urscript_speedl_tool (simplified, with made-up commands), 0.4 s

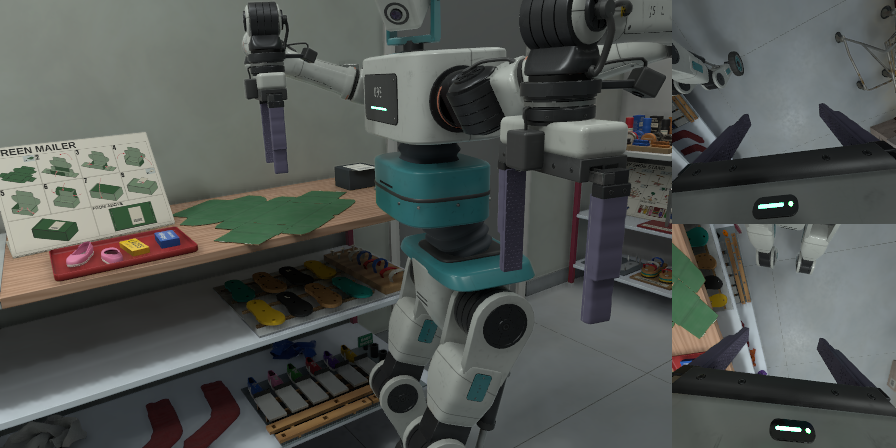R -126 158 1009, 0 100 0, 24 0 -97, 128. L 208 219 500, 0 100 0, 24 0 -97, 128. Base. Camera 1253, -2 28 96, 100 6 0

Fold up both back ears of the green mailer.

right: speedl(in_tool([0.000, 0.000, 0.000, 0.00, 0.00, 0.00]), a=5)
right: rq_move(0)
left: speedl(in_tool([0.000, 0.000, 0.000, 0.00, 0.00, 0.00]), a=5)
left: rq_move(0)
set_base([0.159, 0.000, -0.003])
